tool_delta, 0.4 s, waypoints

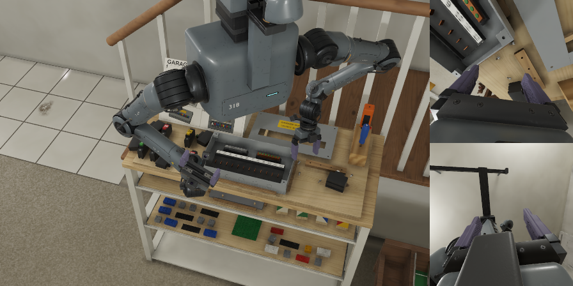R -70 1061 933, 15 -92 -35, 85 31 -43, 94. L 335 1511 1380, -3 97 -25, 91 13 39, 94. Base. Camera 1625, -2 72 69, 100 3 0

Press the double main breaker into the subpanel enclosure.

R500500500 L443555505510492551500 B500500500
